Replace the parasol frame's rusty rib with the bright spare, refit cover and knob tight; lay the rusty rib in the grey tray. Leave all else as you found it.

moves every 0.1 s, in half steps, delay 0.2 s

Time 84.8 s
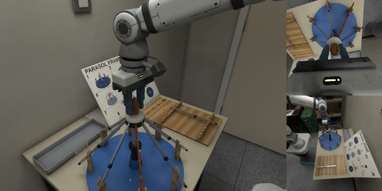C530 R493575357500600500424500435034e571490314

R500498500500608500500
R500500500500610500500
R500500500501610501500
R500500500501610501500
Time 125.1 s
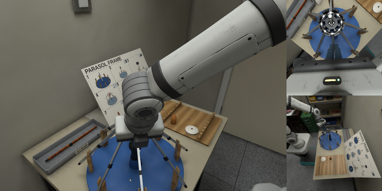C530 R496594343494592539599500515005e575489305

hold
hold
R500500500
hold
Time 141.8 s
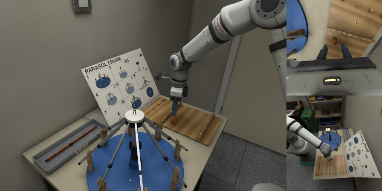C530 R535618417499600500527500596046e569504351

R500500500
R500504500
R501524499
R501544499
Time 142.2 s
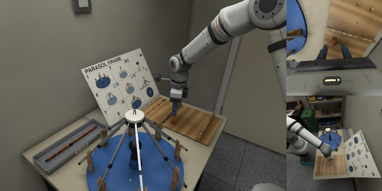C530 R535619417500600500527500596046e569504351

R500554500
R500550500
R501538499
R500526500
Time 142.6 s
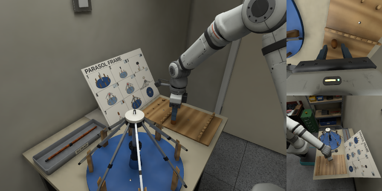C530 R535628417500600500527500596046e567507356

R500514500
R500510500
hold
hold
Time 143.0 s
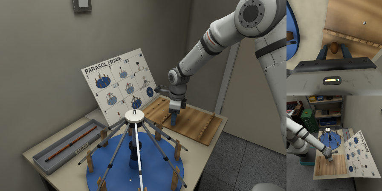C530 R536633417500600500527500596046e566509358

R500498500500500500466
hold
hold
R500500500
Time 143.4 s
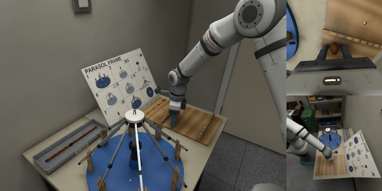C530 R536633417500600500527500596041e566509358

hold
hold
hold
hold
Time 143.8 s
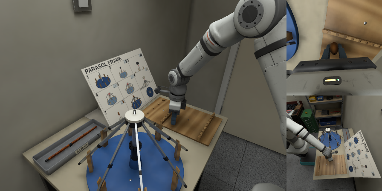C530 R536633417500600500527500596025e566509358

R500496500
R500492500
R500484500
R500474500500498500500
R499454499500494500500
R497434494500490500500
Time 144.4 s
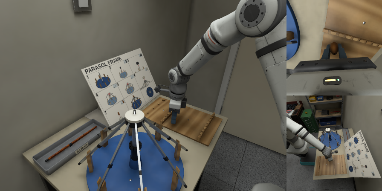C530 R536630417500600500527500596025e566508356

R493416487500478500500
R486406480500468500500
R480404472500462500500
R476408465499462499500
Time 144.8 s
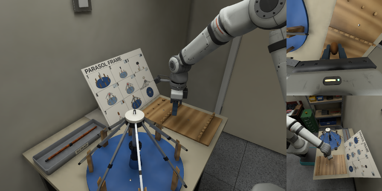C530 R534614415500600501512500599025e570501347

R470412456499462499500
R464418451499462499500
R461424445499462501500
R457428441499462501500
